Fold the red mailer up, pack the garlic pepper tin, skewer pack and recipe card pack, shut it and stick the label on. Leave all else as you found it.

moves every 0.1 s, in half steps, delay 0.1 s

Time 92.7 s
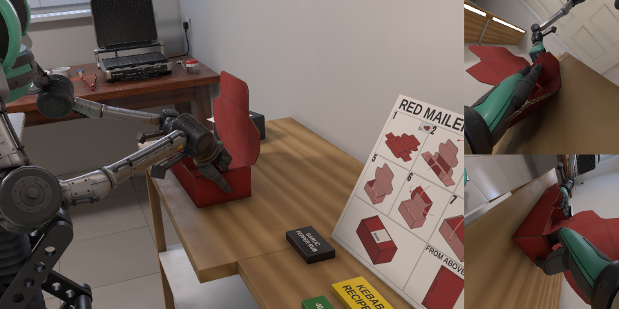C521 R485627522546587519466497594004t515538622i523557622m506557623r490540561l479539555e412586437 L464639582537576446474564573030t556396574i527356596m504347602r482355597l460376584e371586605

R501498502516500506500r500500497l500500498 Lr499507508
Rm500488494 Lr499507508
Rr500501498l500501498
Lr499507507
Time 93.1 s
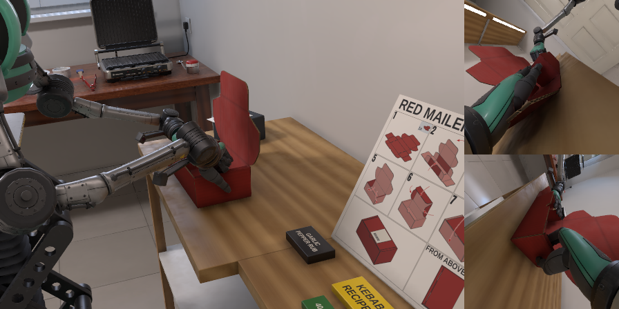C521 R485626522544586525466490594004t515539622i523558623m507558624r491540558l479539553e411586437 L464639582537576446475564573030t556396574i527356596m504347602r482354596l460376584e371586605

R499504507495500498500 Lr499508509
R497512508481500493500r499501499l500501499 Lr499508508
R497516508479500492500
R499522507 Lr499506507
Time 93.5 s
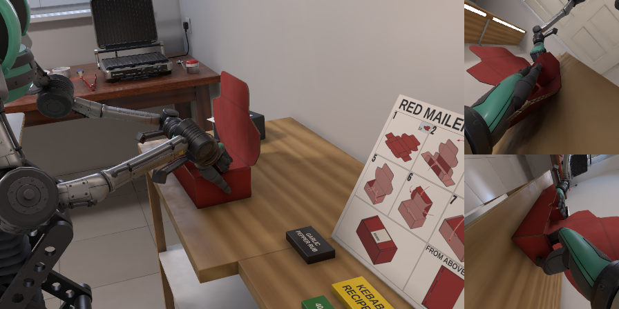C521 R485627522548586517466500594004t515539622i523558623m507558623r490541557l479541552e412586437 L464639582537576446475564573030t556396574i527356596m504347602r482355598l460376584e371586605

R498528505t503518493i500498500m499492497r500501499l500501499 Li504506506r500507507
R500534504t502514495m499495499
R500534504497498504500t502510496i500500501m499497499r500501499 Li504506506
Rt502508497i500501500m499498499r500501500 Li504506506
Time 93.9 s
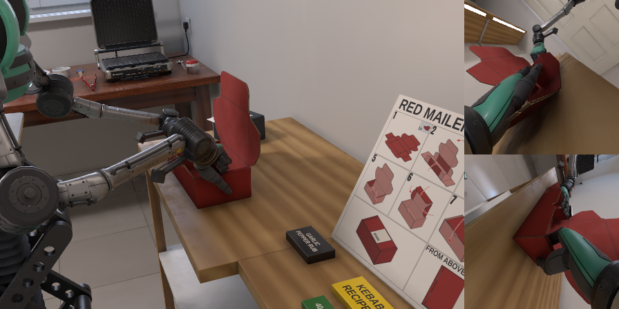C521 R485628522549585516466501594005t514538623i523558624m506558623r490543555l478542551e412586437 L464639582537576446474564573029t556396574i526357597m504347602r482356598l460376584e372586605

R499530503495500503500t502506498i500502500m500499500
R499526503492500502500
R499526503489500501500t503510497i500499500m500498500 Li505505506r499506506
R500526500486500498500t503514495i500497499m500496498
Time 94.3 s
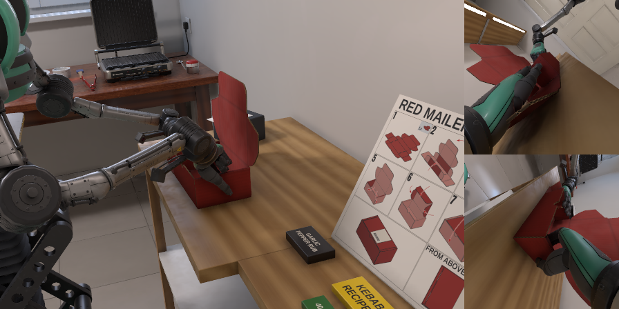C521 R486628522550586513466505594007t514537622i523560623m506558623r490543554l478542550e413586438 L464639582537576446474564573029t556396574i526357597m504347602r483356598l460376584e371586605

R500528500483500497500t503515495i500496499m500495498
R499530498481500498500t503516495m500494498 Li505507507
R499532498485500501500t503515495
R501536497490500503500m499495499
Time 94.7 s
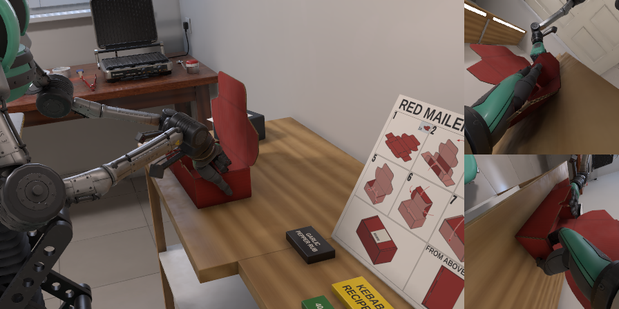C521 R486629522554584505467516593005t514538623i523559623m506557623r490543554l478542550e414586439 L464639582537576446474564573030t556396574i526356596m504347602r483356598l460376584e371586605

R500536496t503513495m499496499
Rt503512496i500499500m500497499 Li506506506r498506507
Rt503510497m500498500
Rt503510497i500500501 Lr498505506
Rt503509497m500499500 Li506506506
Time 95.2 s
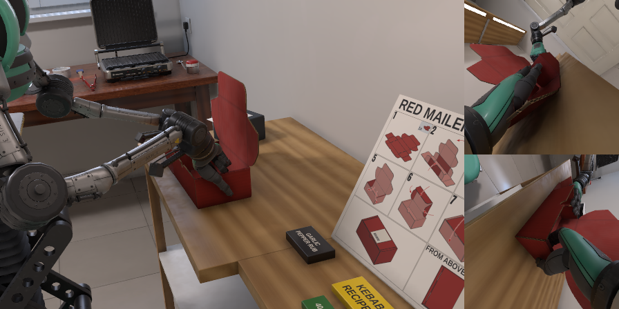C521 R486629523554584504467517593006t514537623i523559624m506557623r490543554l478542550e414586439 L464639582537576446474564573029t556396574i526357597m504347602r483355597l460376584e371586605

R499524494501498506500t502508498i500501500m500499500 Lr497506506
R499504494508498507500t502507498 Lr497506506
R500488496515498508500t502505499i500502500m500500501
R501478497522500509500 Lr497506507
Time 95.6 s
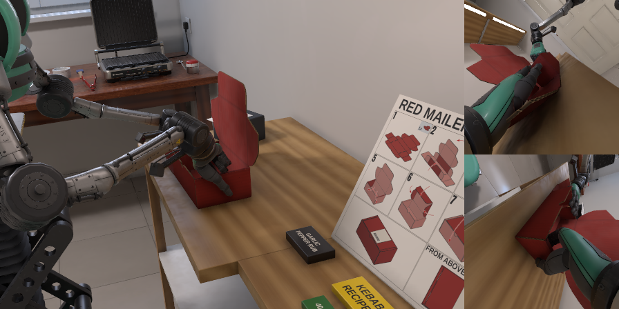C521 R485628522551586508466511593007t514537623i523560624m506558624r490544556l478542551e414586438 L464639582537576446475564573030t556396574i527356596m504347602r483354596l460376584e371586605

R502480499519500507500i500500501m500498499 L496510500507500505500i505506507
R500500500511500504500t500504499l500500501 L492500502508500507500r496507508e485494516
R499514503t500510497i500496499m500493497r500499501 L489490505509500509500r496506507l500501501
R499514503t501519493i499492497m499489495 L488484508509500509500r497505506l500501500
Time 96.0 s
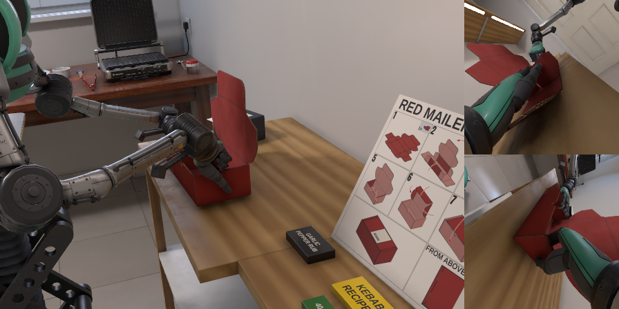C521 R485627522548586516466502594007t515537623i523560625m506559624r490543556l478542551e413586437 L463637583534578448473561574028t556396574i528359600m504347602r482357600l460376584e369585608

R499506503t502524490i499491496m499488494 L486480509507500510500i503505505r498505505
R499504503t502524490i498491497m499487494 L489476510506500508500i502501501l500501501
R498506501 L488460517506500508500i502499499r500502501
R500506500m499486493r500501499 L486436527504504509500i497496496r502497497
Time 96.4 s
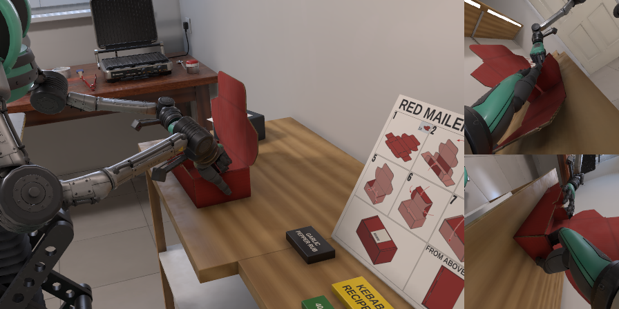C521 R485628523548586516466502594004t515539623i523558624m506558624r490543556l478542551e413586437 L460632585530582452469556577027t556396574i531362603m504347602r480362605l460377585e364584612

R500508500i499491497 L486420536504508509500i495496496r502495494
Rl500500499 L488414539504508509500i495497496r502494494
R500510500 L487414537504508509500i498497497
L487414537503508510500r500498498
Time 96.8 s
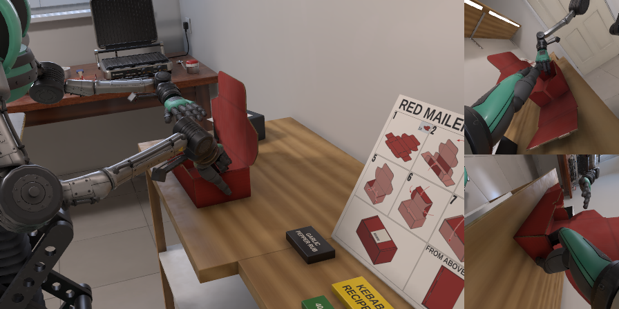C521 R485628523548586516466502594004t515539623i523558624m506557624r490544556l478542551e413586437 L457615593522586453469552580029t556396574i527358598m504347602r482355598l460378586e362578620

L491432528502508508500
L496466515
hold
L500502500500500500500
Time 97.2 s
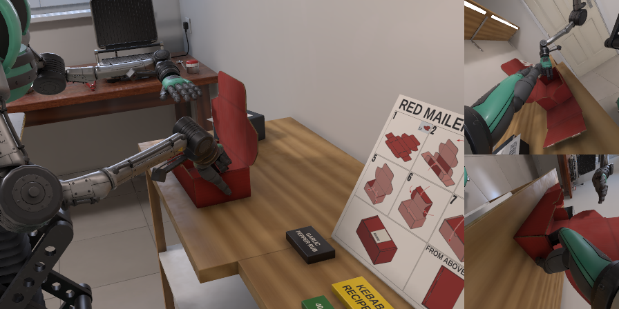C521 R485628523548586516466502594004t515539623i523558624m506557624r490544556l478542551e413586437 L455606597517587453470550581030t556396574i527356597m504347602r482355598l460378586e363574624

Rt501524489i499493497
L503502501
Lt503502501i500502501
Lt519519512i499510510m501506507r500508507l500501501
Lt521548530i498519517m501521516r503550523l502517513
Lt500576544i498527521m502532520r506592503l511560515
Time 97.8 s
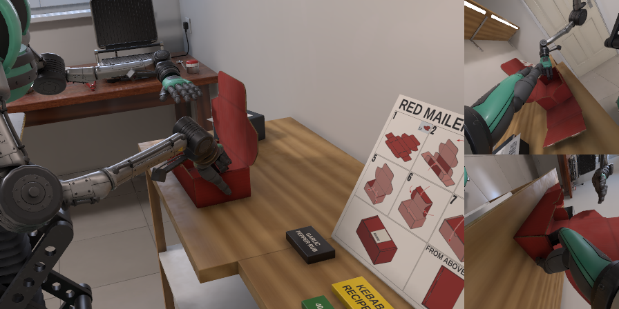C521 R485628523548586516466502594004t514539623i523558624m506557624r490544555l478542551e413586437 L455606597518587453470550581034t567405580i526362603m505350605r482360603l460378586e363574624

Lt457590540i498526517m502539516r507591464l518580485
Lt445572522m501527508r505554451l514561463
Lt458542506i499511505r502515463l511525460
Lt481520497l505502481
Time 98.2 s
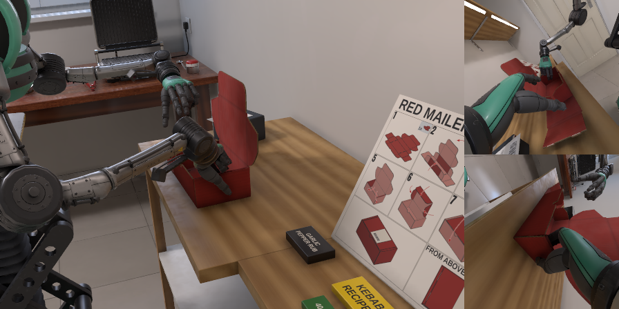C521 R485628523548586516466502594004t514539623i523558624m506557624r490544555l478542551e413586437 L455606597518587453470550581094t531500626i524390623m506392625r490459575l477460571e363574624

Lt489508498r500500494
L498516510t493494500i500506501m500506500l501500498e500496504
L493544528t495488501i500511501m500512500
L491564537t498486501i500512501m500512500
